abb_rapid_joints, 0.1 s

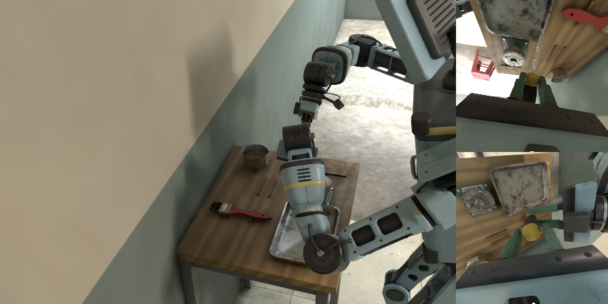R joints 105 37 -83 113 -84 64 -105, 427 -26 260, 10 53 -84, -6 85 53, 44. L joints 64 21 -43 113 -111 96 157, 430 22 202, 9 -53 -84, 99 -1 11, 26. Torso joints 496. Base. Camera 209 1133 1053, 30 -76 -57, -94 -33 -7
T_ROB_R: MoveAbsJ [104.9,36.7,-83.4,113.4,-84.2,63.6,-104.6], vmax, fine, tool0;
T_ROB_R: g_MoveTo 43.8;
T_ROB_L: MoveAbsJ [64.1,21.0,-43.0,112.5,-111.1,95.6,156.9], vmax, fine, tool0;
T_ROB_L: g_MoveTo 26.2;
Set_torso [495.7];
Set_base [0.0,0.0,0.0];

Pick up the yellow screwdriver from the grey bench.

T_ROB_R: MoveAbsJ [103.0,34.6,-85.2,112.6,-87.6,61.5,-103.4], vmax, fine, tool0;
T_ROB_L: MoveAbsJ [64.1,21.0,-43.0,112.6,-111.1,95.6,156.9], vmax, fine, tool0;
T_ROB_L: g_MoveTo 0.0;
Set_base [0.1,0.0,0.0];
